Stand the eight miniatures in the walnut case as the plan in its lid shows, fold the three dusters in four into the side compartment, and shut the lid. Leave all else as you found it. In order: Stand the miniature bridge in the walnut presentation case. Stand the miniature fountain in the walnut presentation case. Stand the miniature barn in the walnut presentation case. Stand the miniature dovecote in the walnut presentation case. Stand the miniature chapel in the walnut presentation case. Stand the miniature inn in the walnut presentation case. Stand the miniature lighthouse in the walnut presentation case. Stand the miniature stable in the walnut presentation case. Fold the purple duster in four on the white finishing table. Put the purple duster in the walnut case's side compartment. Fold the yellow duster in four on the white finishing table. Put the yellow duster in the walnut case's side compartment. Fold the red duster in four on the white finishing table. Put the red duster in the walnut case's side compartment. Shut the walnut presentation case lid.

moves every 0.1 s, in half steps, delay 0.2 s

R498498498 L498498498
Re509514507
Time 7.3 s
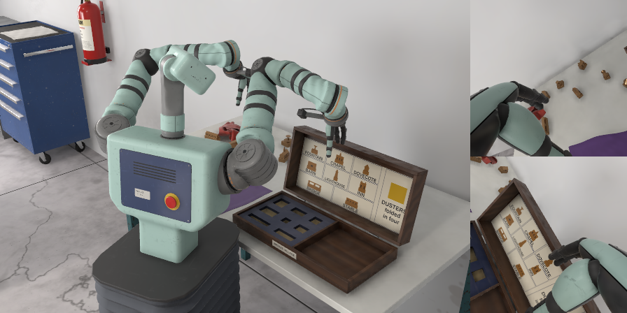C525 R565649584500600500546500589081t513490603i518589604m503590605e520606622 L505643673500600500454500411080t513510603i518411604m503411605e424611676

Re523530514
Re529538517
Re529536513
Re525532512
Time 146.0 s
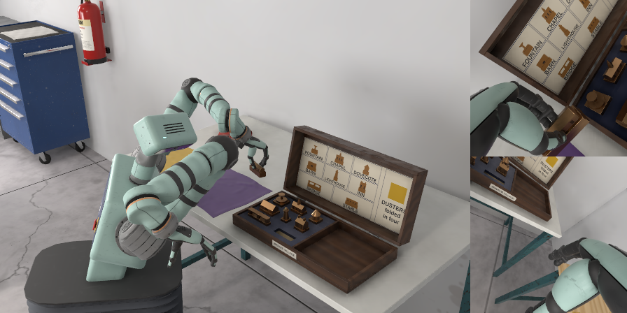C525 R469687507500600500599500512081t513490603i518589604m503590605e486639559 L516692640500600501410500457013t513475604i517449605m504449605e461642696

L521504422500490498500
L523504422498488498500
L525506422498488498500
L527508422498490500500
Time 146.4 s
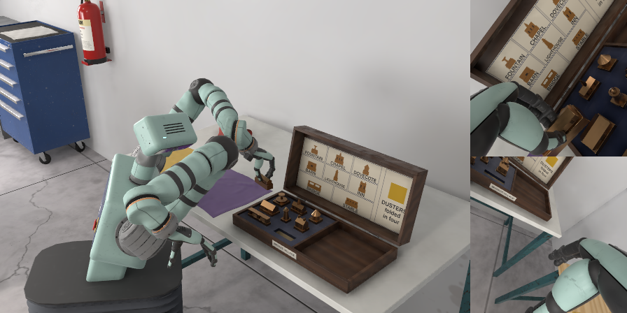C525 R469687507500600500599500512081t513490603i518589604m503590605e486639559 L521694622500600501414500450013t513475604i517449605m504449605e469638677

L527506424498490498500
L527506424498488498500
L525506424500488498500
L525510426500490498500
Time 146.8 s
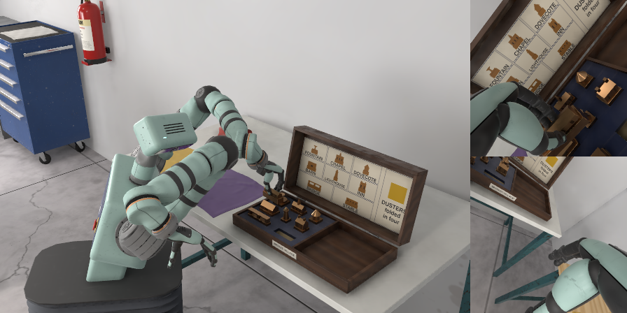C525 R469687506500600500599500512081t513490603i518589604m503590605e486639559 L527697604499600501418500442013t513475604i517449605m504449605e475639657

L521524440498492498500
L518538455498494500500
L512544477498496500500
L505546494498498498500
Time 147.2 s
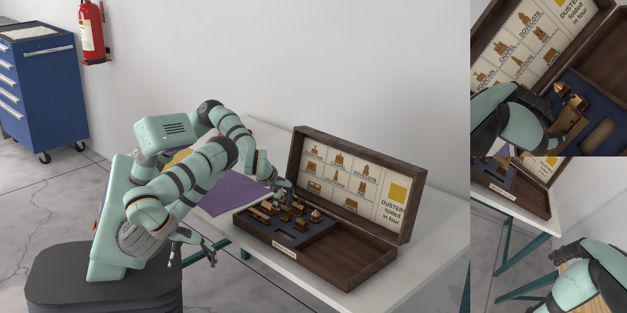C525 R469687506500600500599500512081t513490603i518589604m503590605e486639559 L532704590499600501423500437013t513475604i517449605m504449605e478646640

L502540502498498498500
L500532502
L498524502
L498514502
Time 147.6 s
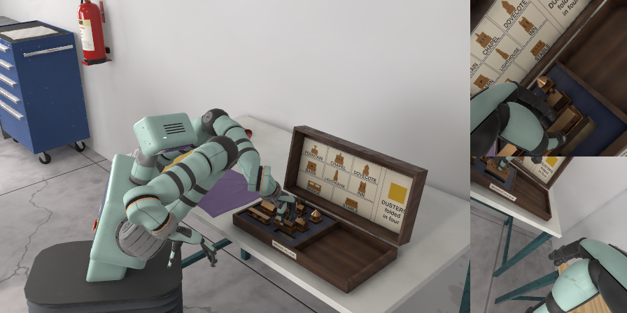C525 R469687506500600500599500512081t513490603i518589604m503590605e486639559 L533714589500600500424500435013t513475604i517449605m504449605e481651638

L500504504
hold
hold
hold
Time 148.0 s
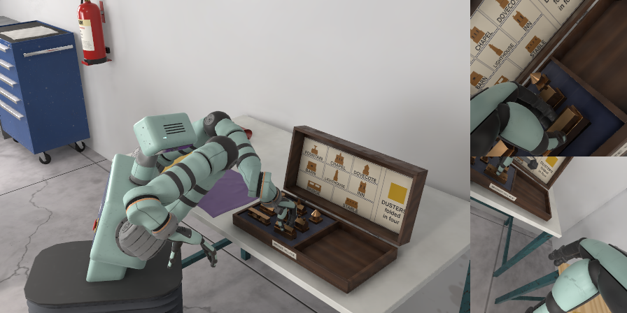C525 R469687506500600500599500512081t513490603i518589604m503590605e486639559 L534717589500600500424500435013t513475604i517449605m504449605e482652638

hold
hold
L496494504
L495494506
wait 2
L496496502500502500500
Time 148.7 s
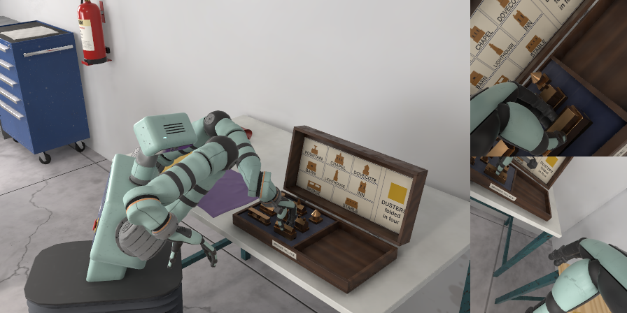C525 R469687506500600500599500512081t513490603i518589604m503590605e486639559 L533717589500600500424500435013t513475604i517449605m504449605e482652638

L496498500500506500500
L496500502
L496502502
L498502502
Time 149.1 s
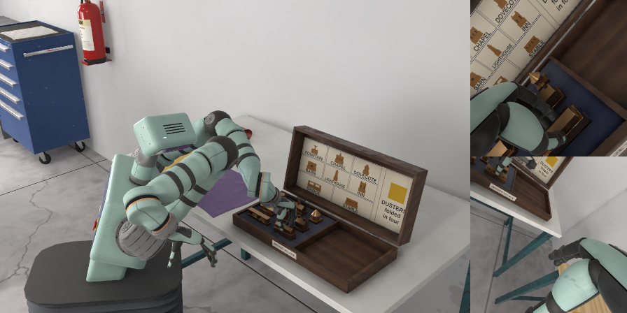C525 R469687506500600500599500512081t513490603i518589604m503590605e486639559 L533718589500600500422500437013t513475604i517449605m504449605e482652639

L498500502
L498500502
L496500502e510514503
Le508510503
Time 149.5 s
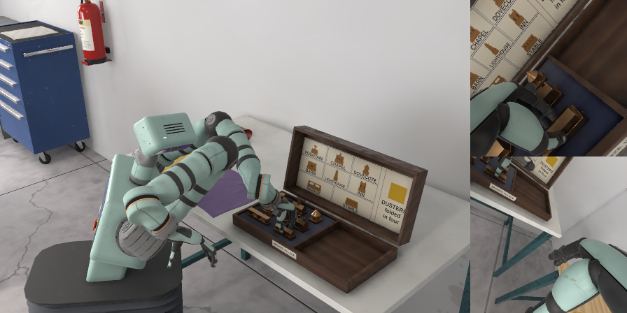C525 R469687506500600500599500512081t513490603i518589604m503590605e486639559 L533719589500600500422500437013t513475604i517449605m504449605e482653639

hold
hold
hold
hold
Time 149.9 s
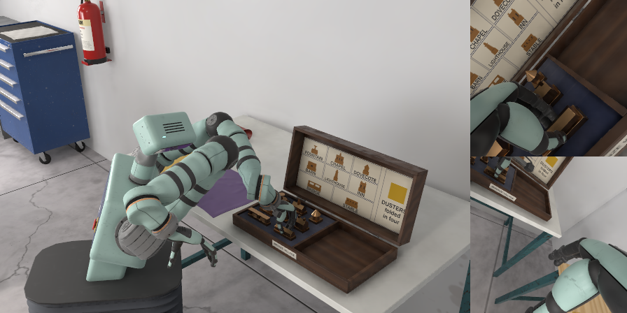C525 R469687506500600500599500512081t513490603i518589604m503590605e486639559 L533720589500600500422500437013t513475604i517449605m504449605e483653639

L498496502t500492498i500505499m500503499
Lt500499500i500500501m500500501
Lt500501500i500499500m500499500
Lt500501500i500498500m500498500
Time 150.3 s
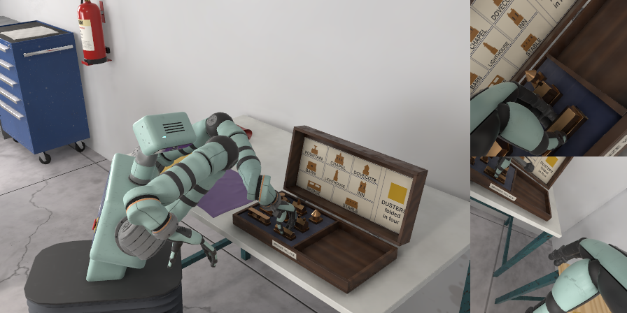C525 R469687506500600500599500512081t513490603i518589604m503590605e486639559 L533720589500600500422500437014t513476605i517448606m504449605e483654639

Lt500502499i500498499m500498499
Lt500502500i500497500m500497500
Lt500506500i500493500m500493500
Lt500505500
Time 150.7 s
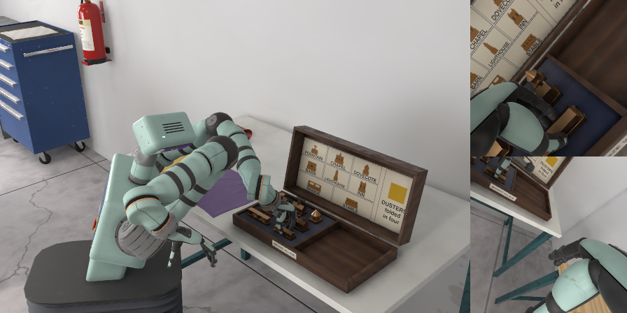C525 R469687506500600500599500512081t513490603i518589604m503590605e486639559 L533720589500600500422500437019t513478604i517446605m504446605e483654639

Lt500503500m500495500
hold
hold
hold
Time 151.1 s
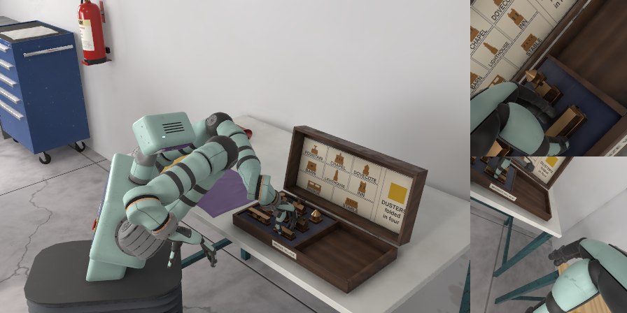C525 R469687506500600500599500512081t513490603i518589604m503590605e486639559 L533720589500600500422500437029t513482604i517440605m504440605e483654639

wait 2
L496484502
L496470502t500501500i500499500m500499500
L496452502500502500500
L494438503500504500500i500498500m500498500
L488430517500508500500t500501500
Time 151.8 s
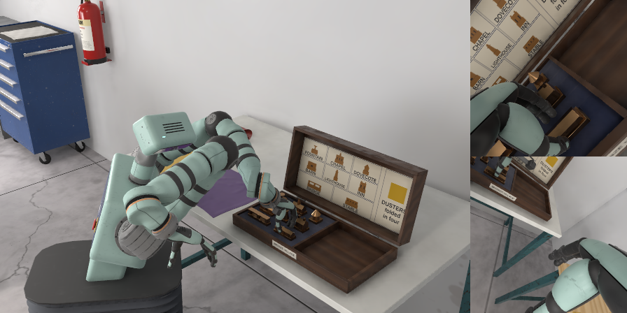C525 R469687506500600500599500512081t513490603i518589604m503590605e486639559 L533716589500600500422500437030t513482604i518439605m504439605e482651640

L481430536500512500500t500502500i500498500m500498500
L475446560500516500500
L467468579500520500500t500502500i500498500m500498500
L464482587500522502500
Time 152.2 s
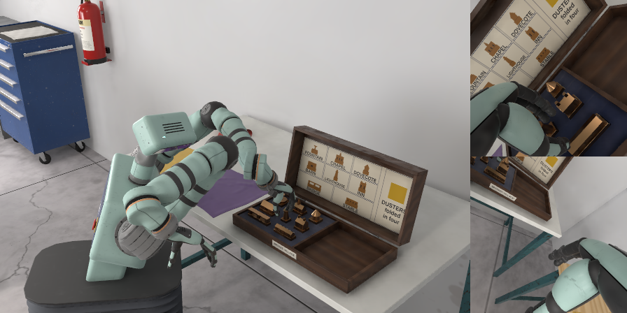C525 R469687506500600500599500512081t513490603i518589604m503590605e486639559 L530702594500600500418500443033t513483604i518437605m504437605e478643651

L464486587500522502500t500502500i500498500m500498500
L464486587502520502500t500502500
L464488587502520502500t500503500i500498500m500498500
L464492587500520502500t500502500e470524608
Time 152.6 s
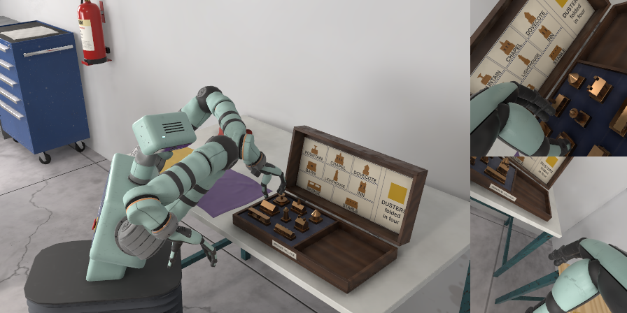C525 R469687507500600500599500512081t513490603i518589604m503590605e486639559 L523698613501600499409500458037t513485604i518436605m504435605e473640675

L464496587500520500500t500502500i500498500m500498500e464532605
L464500587502520500500e457536601
L462502585502518502500t500502500i500498500
L465504577502514502500
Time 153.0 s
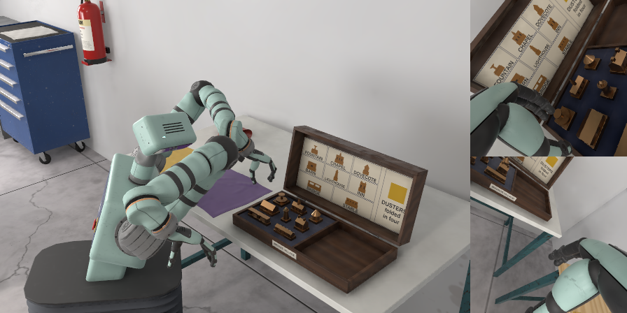C525 R469687507500600500599500512081t513490603i518589604m503590605e486639559 L516697632501600499404501472041t513488604i518434605m504433605e464646698

L470504570502514502500m500499500
L475504558502512502500t500501500
L480502548500508502500t500501500i500499500
L485500535500506502500
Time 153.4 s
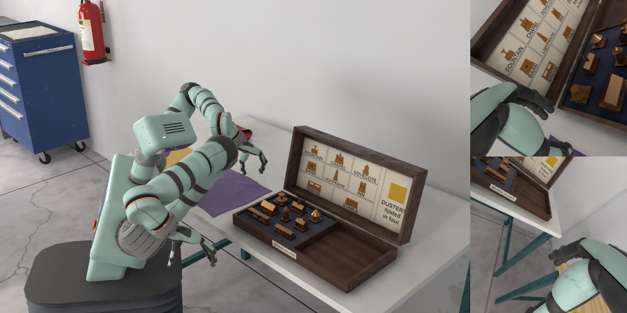C525 R469687507500600500599500512081t513490603i518589604m503590605e486639559 L509698648501600500401501484044t513489604i518432605m504432605e452653714

L488500523502506500500
L493498511
hold
hold
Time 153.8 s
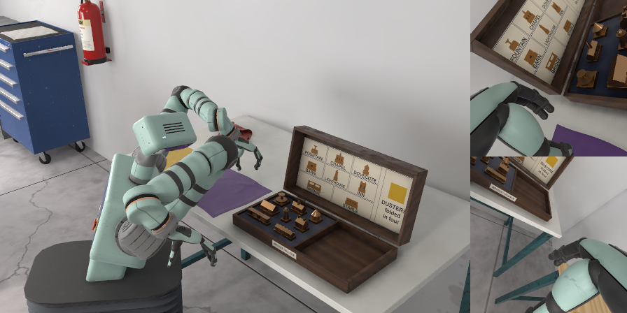C525 R469687507500600500599500512081t513490603i518589604m503590605e486639559 L506699655500600500401500489045t512490604i518431605m504432605e446657719

hold
hold
hold
L498498498
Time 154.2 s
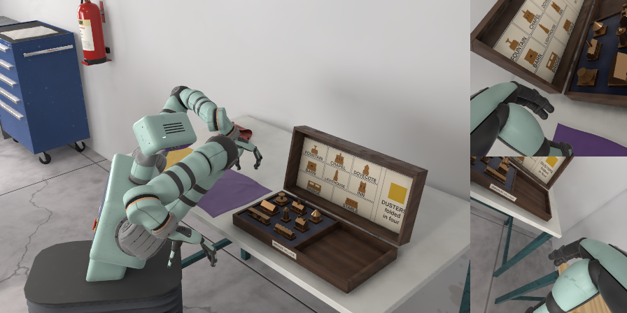C525 R469687507500600500599500512081t513490603i518589604m503590605e486639559 L506699655500600500401500489045t512490604i518431605m504432605e446657718

hold
L498498498
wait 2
L496494498
R496488500e500494504 L496484498e502494500
R492472499500500498500e493478505 L494468499e500482500
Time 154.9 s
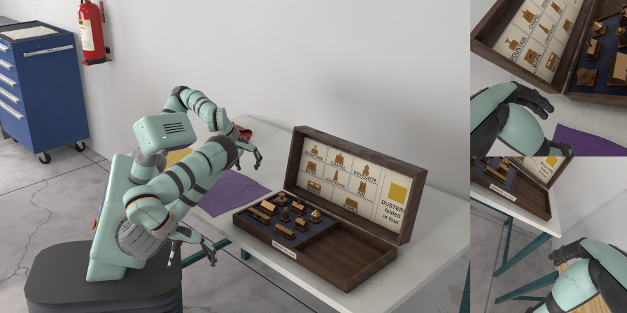C525 R469687507500600500599500512081t513490603i518589604m503590605e486639559 L506699655500600500401500489045t512490604i518431605m504432605e447657718

R490456497e489466507 L492454499500500498500e496466500
R492448497500500498500e489462511 L492444499e494460497
R496444500e489464513 L496442498e496458496
R500452500e493470511 L500452498e496460496
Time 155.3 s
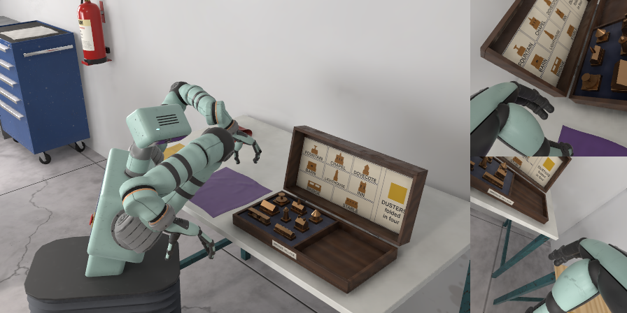C525 R468678506501600500599499512081t513490603i518589604m503590605e482631560 L505689655501600501401501489045t512490604i518431605m504432605e445650718

R502460500e495474510 L502462500e496462496
R500462500e495474508 L500464500e494464495
R498464498e495474506 L498462500e496466498
R498462498e497476508 L498462498e496466496
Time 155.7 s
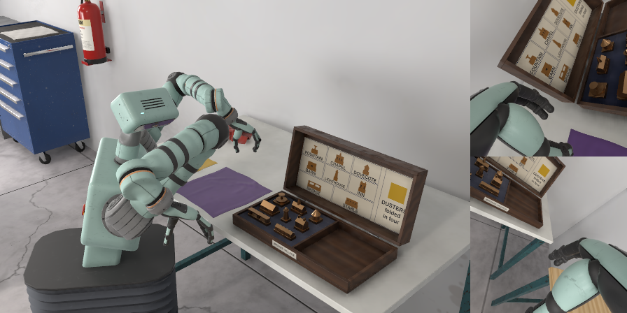C525 R468669507501600500599499512081t513490603i518589604m503590605e480624562 L505680655500600501401501489045t512490604i518431605m504432605e444641717

R500466500500500500500e497478508 L498466498e498468496
R502466500e499480508 L500468500e498470496
R502470500e499482506 L502472500e500470496
R502482500500500502500e504490504 L502484498498500502500e502482498
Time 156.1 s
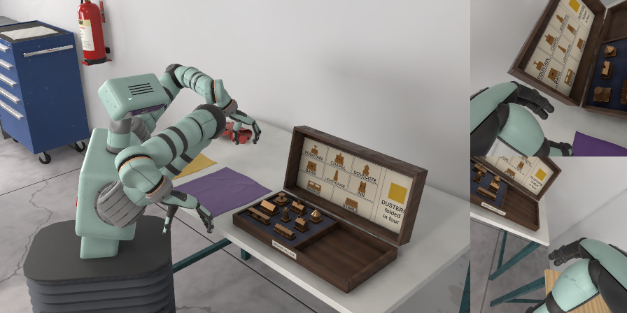C525 R468661507500600500599500512081t513490603i518589604m503590605e479617563 L505673655501600501401501489045t512490604i518431605m504432605e443633716

L502496500
R500498498 L500500500500500500500
hold
hold
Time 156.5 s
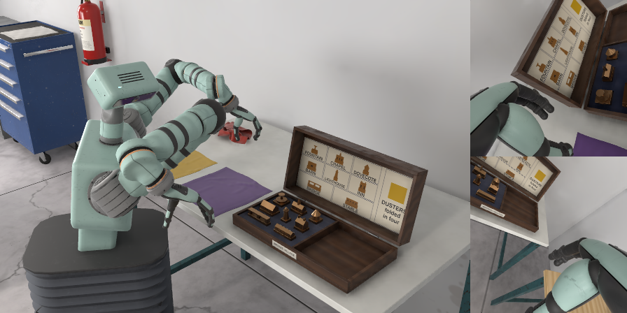C525 R469659507499600500599501512081t513490603i518589604m503590605e479616563 L506672655499600500401499489045t512490604i518431605m504432605e443631716

hold
hold
Re516520495
Re527534486
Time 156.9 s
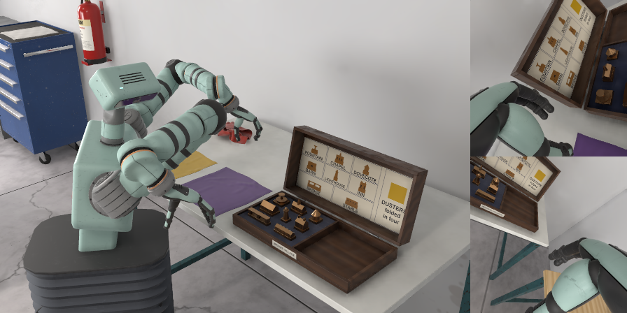C525 R469659507499600500599501512081t513490603i518589604m503590605e479616563 L506671655500600500401500489045t512490604i518431605m504432605e443631716

Re525532486
hold
Re508510499
hold
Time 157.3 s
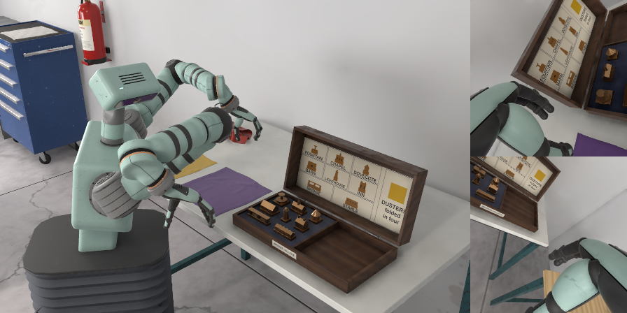C525 R469659507499600500599501512081t513490603i518589604m503590605e483621561 L506672655500600500401500489045t512490604i518431605m504432605e443631716

hold
hold
hold
B500499505
B499498516
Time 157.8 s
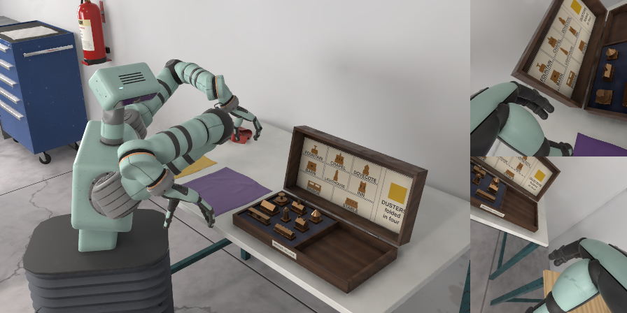C525 R469659507499600500599501512081t513490603i518589604m503590605e484621560 L506671655500600500401500489045t512490604i518431605m504432605e443631716

B498497530
B498496543
B497495554
B497494562
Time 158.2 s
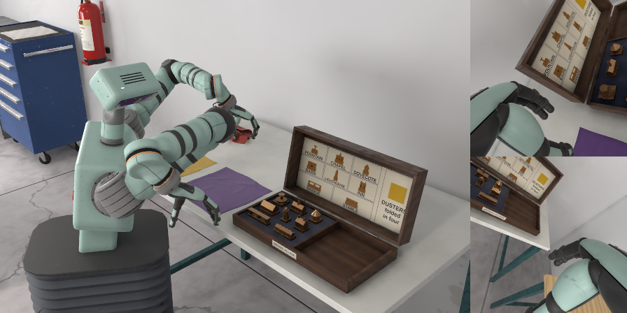C525 R474659511499600500598501519081t513490603i518589604m503590605e486621567 L502671661500600500402500482045t512490604i518431605m504432605e432631719

B497494569
B496493573
B496493574
B496493573
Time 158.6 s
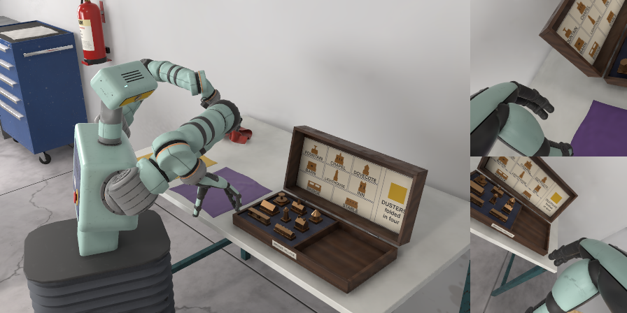C525 R488659525499600500593501537081t513490603i518589604m503590605e489621583 L486671678500600500407500463045t512490604i518431605m504432605e405631721

B496493569
B497494562
B498495553
B498496542
